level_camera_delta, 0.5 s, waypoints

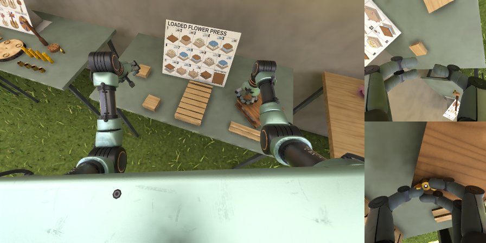R 343 683 472, 1 100 1, 77 0 -64, 0, tips 0 -11 129, 12 13 132, -12 -3 126. L -250 526 512, -1 82 58, -80 34 -49, 24, tips 0 22 129, 12 -20 131, -12 -20 130. Base. Camera 743, 0 89 45, 100 0 0

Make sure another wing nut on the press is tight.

R501509499499510501501t500515490i500481490m500497498 L501500501500500500501t500500500i500500500m500500500 B500500500
